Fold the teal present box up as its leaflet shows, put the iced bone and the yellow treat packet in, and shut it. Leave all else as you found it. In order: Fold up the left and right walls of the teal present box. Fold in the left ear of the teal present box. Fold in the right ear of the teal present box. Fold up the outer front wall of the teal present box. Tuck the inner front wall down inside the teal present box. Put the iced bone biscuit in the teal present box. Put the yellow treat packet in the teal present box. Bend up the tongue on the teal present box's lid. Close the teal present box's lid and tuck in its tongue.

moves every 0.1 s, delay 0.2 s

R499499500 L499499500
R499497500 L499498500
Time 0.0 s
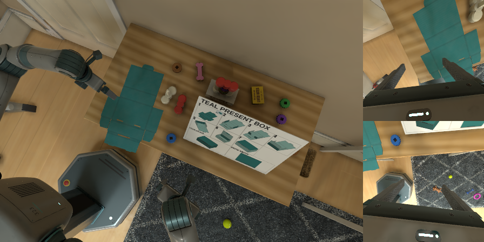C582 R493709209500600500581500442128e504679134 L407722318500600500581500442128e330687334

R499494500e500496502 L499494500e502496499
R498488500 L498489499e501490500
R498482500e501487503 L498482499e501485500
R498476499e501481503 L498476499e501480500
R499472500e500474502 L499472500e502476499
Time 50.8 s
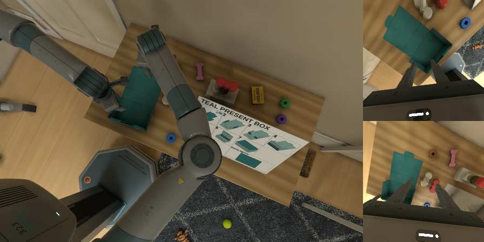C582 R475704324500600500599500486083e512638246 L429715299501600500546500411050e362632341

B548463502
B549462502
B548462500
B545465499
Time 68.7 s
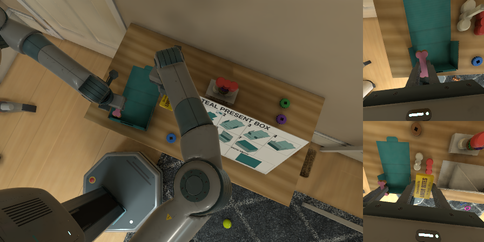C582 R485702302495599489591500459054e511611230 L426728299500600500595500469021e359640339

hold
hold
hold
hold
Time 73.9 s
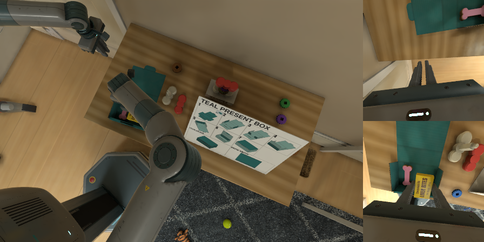C582 R444730294497599488595500469054e496624242 L408726361500600500469500405011e334630338

L501501500500500500497
R502501500
R502502501
hold
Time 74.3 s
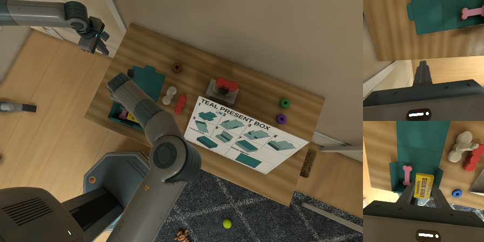C582 R444730294496599488595500469054e496624242 L408726361501600500469500405000e333630338

hold
hold
R502523500
R502544500
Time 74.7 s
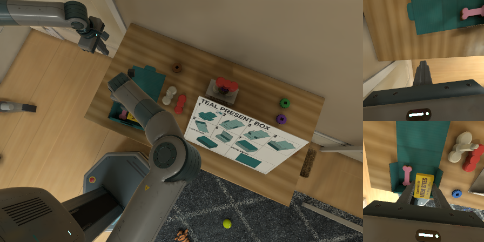C582 R444731294496599488595500469054e496624242 L408726361501600500469500405000e333630338

R501555500e485548505
R501549501e487546503 L502502500
R502532500 Le495500499
R501517499500499500512
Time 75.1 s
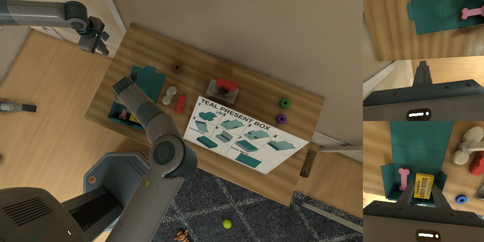C582 R444743294496599488595500469054e494633243 L408726361501600500469500405000e333630338

hold
hold
hold
hold
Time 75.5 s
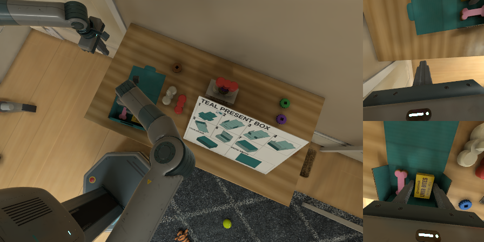C582 R444749294496599488595500470066e493640242 L408726361501600500469500405000e334630338

hold
R502481500 L521502499
R502461501501501500493 L541503499
R503447509504500499500 L557503499
R505449517507500498481 L562504499e550505505
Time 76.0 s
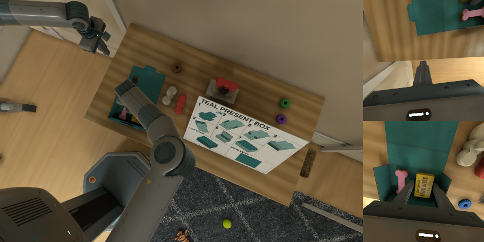C582 R444746294497599488595500470066e494640242 L410726361501600500469500405000e335630338

R508463535514500496500 L562504499e552504503
R510479551520500494481 L561504499
R511491563525500493500 L561504500
R512498568527500492479 L561506500
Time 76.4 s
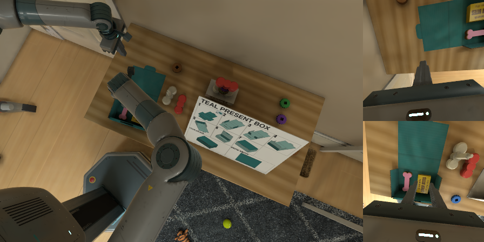C582 R446730301500600499595500470025e497627242 L430727361500600500469500405000e353631340

R512504568528500492500 L559512499
R512511564527500492500 L554520499
R509527547520500494500e486548504 L539534499
R505540529513500496500e488560501 L523545500
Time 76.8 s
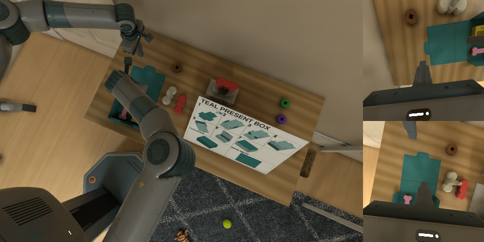C582 R450729323509596528595500469000e492624244 L450729361500600499469499405000e373634339

R503537512 L510538501
R502523505 L504523501
R501510501
hold
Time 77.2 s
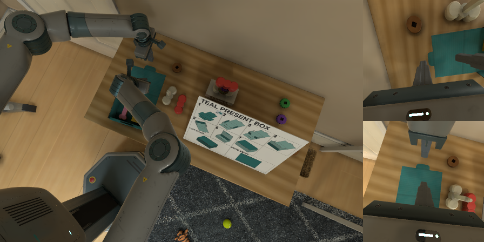C582 R451740333513590541595500469000e490639244 L457741360500600499469499405000e385643335

hold
hold
R502502500
hold
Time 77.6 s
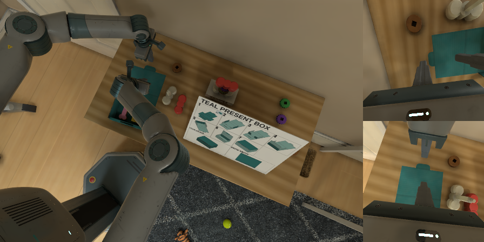C582 R451741333514590542595500469000e490641244 L457742360501600500469500405000e385644334

L502502500
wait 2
R502511500 L502511499
R503521500 L503520499
R502526500 L502525499500500501500
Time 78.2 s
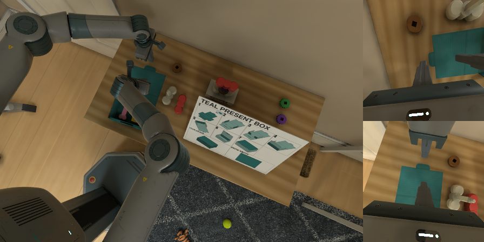C582 R451741333514590542595500469000e490641244 L458742360501600500469500405000e385644334

R502523500e489524500 L502523500
R501517500e492522498 L501517499
R502513499e493521498 L500512498
L500506495
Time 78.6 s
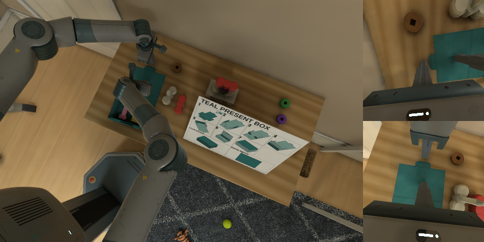C582 R452747333514590541595499470000e488646244 L458748360500600500469500405000e387648333

L500503494
L499503494
L499502495e488495504
L500500496
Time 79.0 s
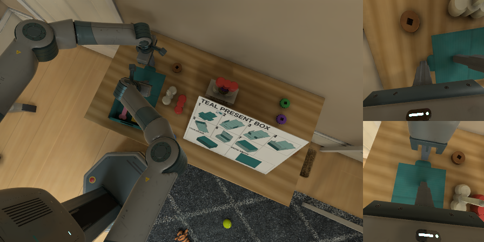C582 R452749333514590542595500470000e488650243 L458751359500600500469500405000e387649332

L500498497
L500496497
L500494495
L499493493
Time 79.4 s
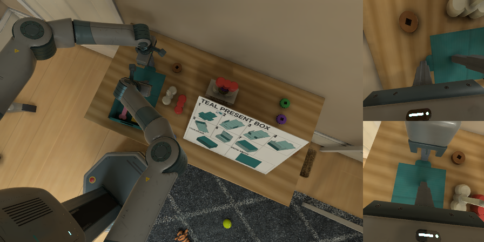C582 R452749333514590542595500470000e489650243 L457750358500600501469501405000e386648333

L498493491
L498495489496500501500
L497497487493500503500
L497501486489500504500
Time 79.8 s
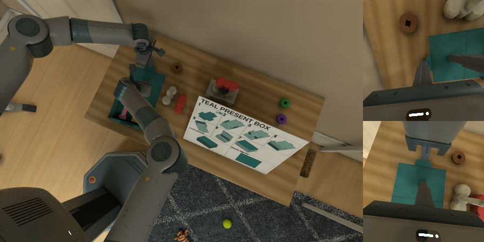C582 R452749333514590542595500470000e489650243 L457747356501600501470501405000e385646334

L497505485487500504500
L498509487487500504500
L498510489487500504500
L499512491489500504500
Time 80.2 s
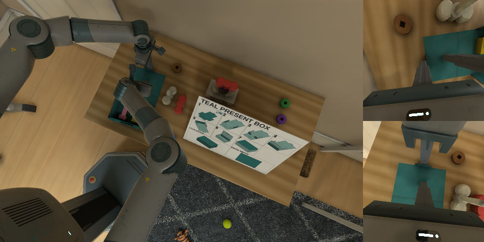C582 R452749333514590542595500470000e489651243 L455746352497599490470490405000e385647334

L499512493491500503500
L500511495
L500509497497500501500
L501507499
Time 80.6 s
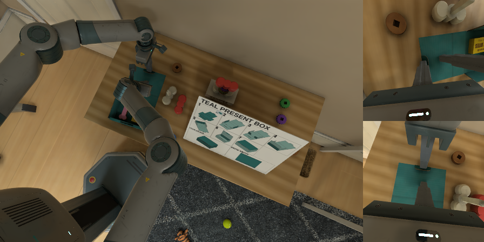C582 R452749333514590542595500470000e489651243 L455749350494597479470478407000e390651331

L501504500
L502501501502500500500
R502504499500500501514 L502497503504500499500
R502488492500500501507 L503494507508500498500
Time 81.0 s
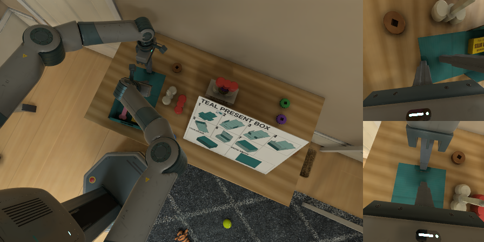C582 R452749333514590542595500470000e489651243 L454750349493597477471476407000e391652330

R502469484 L504492510511500497500e477482511
R502452477499500500500 L505491512513500496500e476481511
R503448469498500500512 L505491513514500495500e479482511
R504460458496500501500 L502498515512500496500
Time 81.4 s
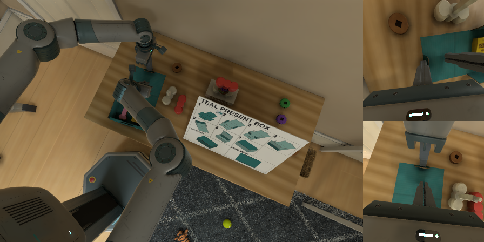C582 R452744330513590542595500470004e492648242 L455748352495599486470486406000e388649332

R505475447495500502505 L498506517508500497500
R506489440493500502500 L489511514504500499500
R507496436492500502505 L482510511
R507499434491500502500 L476508507
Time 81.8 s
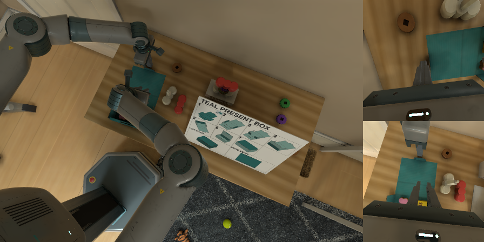C582 R452731319512591540595500470021e502636238 L455746356500600498470498405000e384645335

R507501433491500503505 L474507505
R507504434492500503500 L474506505
R507512438492500503500 L476506505
R506528456 L483505504
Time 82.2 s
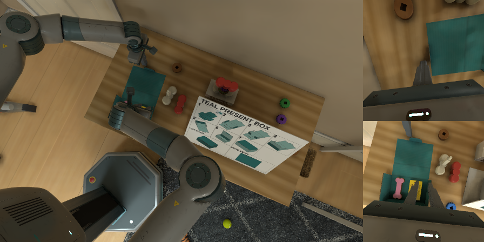C582 R454730295510595531595500470031e512632230 L447749359500600500470500405000e377645336

R505543475495500501500
R503538490
R503523497
R502509499
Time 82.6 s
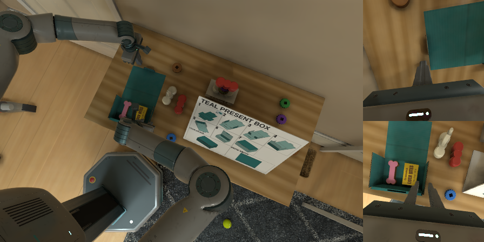C582 R455739281508596525595500470031e518636224 L441750360500600500470500405000e371646337

hold
hold
R501501500500501500469
R501502500
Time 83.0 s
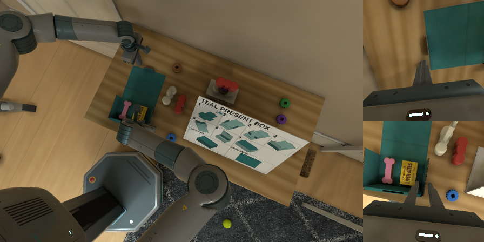C582 R455742281508597524595500470031e517640224 L441750360500600500470500405000e371646337

hold
hold
hold
hold
hold
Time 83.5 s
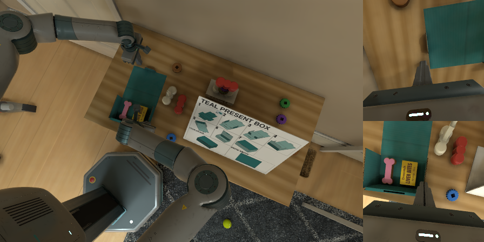C582 R455742281508597524595499469002e517640224 L441750360500600500470500405000e371646337

hold
L501501500
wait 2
R501501499505499499500 L500501499
R501499497508499498500 L500501497
R500499497510500498500 L500502496
R501499497508500498500 L500501495
R501500499504500499500 L499500494
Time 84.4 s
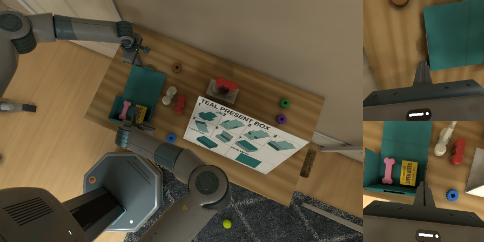C582 R455742280510595529595500470002e518640224 L441750360500600500470500405000e371646337

R502502500500500500500 L498496493
R502503502496500501500 L498485492e486487504
R502504503493500502500 L499472491e483479505
R502504503493500502500 L498458486
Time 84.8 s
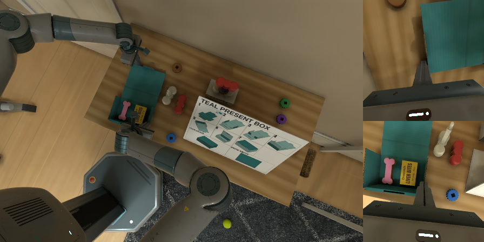C582 R455741280511594533595500470002e518642222 L440749357500600500470500405000e369645338

R502503503494500502500 L495451478
L492448467498500501500
Re493496508 L490450458495500502500
L488457451489501503500
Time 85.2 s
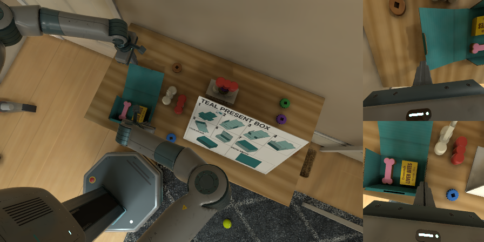C582 R455742280508597524595500470002e517640224 L439735353500600501470501405000e365637339

L487467449483501505515e481486501
L487480451479500507500e489495501
L488493456476500508533e497503500
L490508462475500508500e501517499
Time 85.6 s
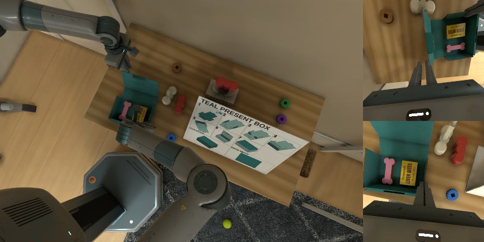C582 R455742281508597524595500469002e517639225 L434721338497599489469489405015e358630340

L492519468474500508531e507525498
L494532474475500508500
L495539479476500507531
L496540481477500507500
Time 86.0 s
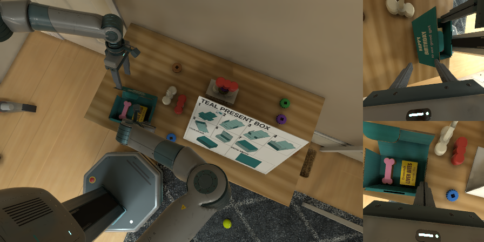C582 R455742281508597525595499470002e517638225 L430723326488592462472461413075e361633340

L496536482480500506500
L498528489485500505500
L500519496
L501511501
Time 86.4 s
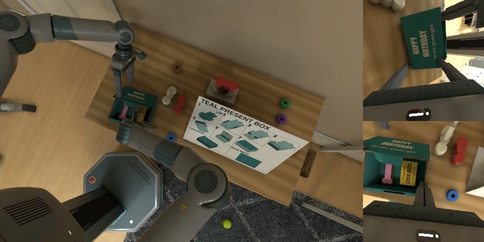C582 R455742281508597524595500470002e517638225 L428734320481579442475439425106e369646337

hold
L501504501500500500500
hold
hold
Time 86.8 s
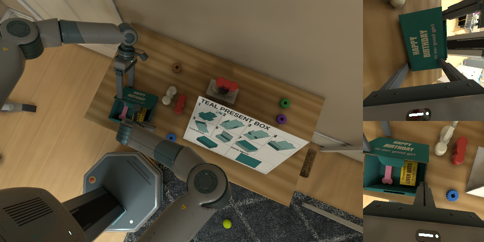C582 R455742281508597524595500470002e517639225 L428739319480574436477433429106e373651336

hold
R502501500500500500522
L501502500499500501500
hold
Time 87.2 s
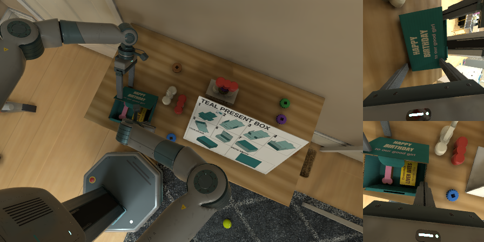C582 R455742281508597524595500470002e517639225 L428739319480574436477433430106e373652335

R501498499
R499480493 L501502500499500501500
R495463485501500500500
R483468473507500498500 L501502499498500501500
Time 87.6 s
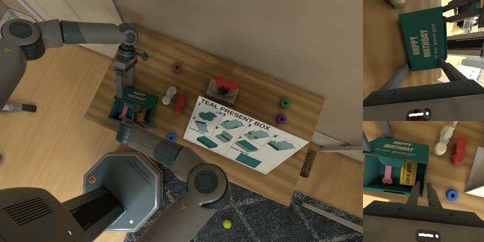C582 R455742281508597524595500470024e517638225 L428739319479573435477432430106e373652335

R470487464512500497516
R456510468511500497500 L502502499498500500500
R449523480507500499538
R446528500 L501502499499500500500
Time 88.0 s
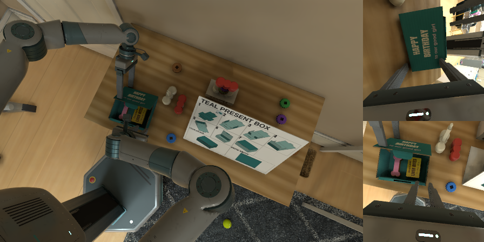C582 R449733272511594532595499470040e518634224 L428739319478572434478430432106e374653335

R450526514500500500520 L500502497
R463518524 L499502494
R478511526500500500500 L498500492501500500500
R491505520 L497494488505500499500e476486507
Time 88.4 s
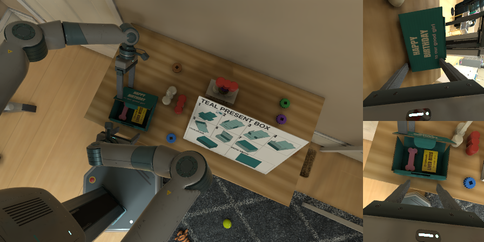C582 R431741272511593535595500470090e506646233 L428739318479571433478429433106e375654335

L497488484510500497500e466477510
L495485479515500496500e460469512
L494487475517500495500
L492492472518500494500
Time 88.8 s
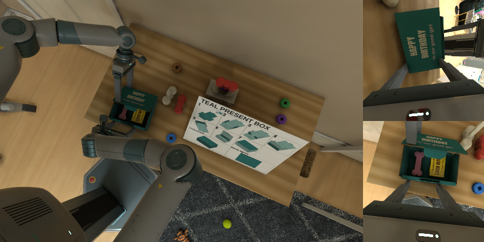C582 R427742278512593535595500470090e499648237 L427737315480576438477435428106e370650336

L493497472517500494500
L494501475514500495500
L496503480510500496500
L498504487
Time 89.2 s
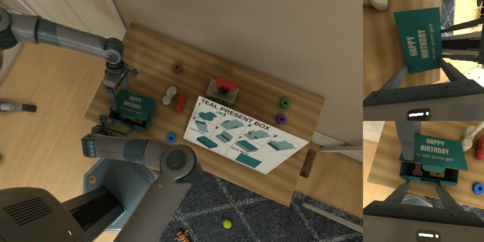C582 R427742278511593535595500470090e499649237 L424734306486589456473454415106e359641339

L500504494502500499500
L502503500
L503502504
hold
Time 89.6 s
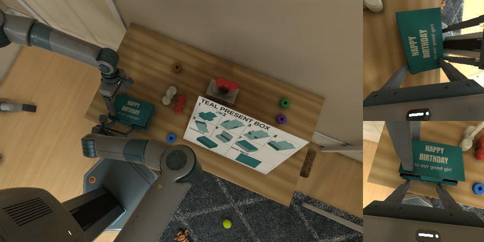C582 R427742278511593535595500470090e499649237 L423735302489592463472461412106e356639340

hold
hold
hold
hold
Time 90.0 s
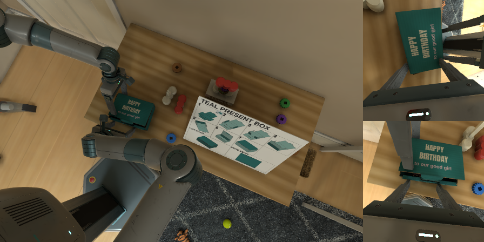C582 R427742278511593535595500470090e499649237 L423735303489592463472461412106e357640340

L501502499501500500500
L500502498502500500500
L500503498505500499500
L500504498506500499500
L501505498507500498500
L501505498507500498500
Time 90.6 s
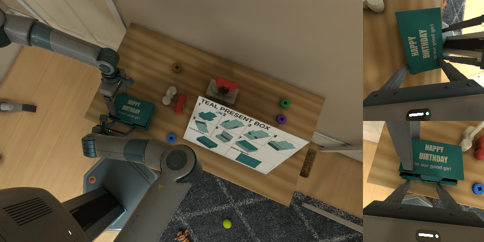C582 R427742278511593536595500470090e499649237 L423735303489593465472463411106e356639340

L501505498507500498500
L501501500499500501500
hold
R502501500
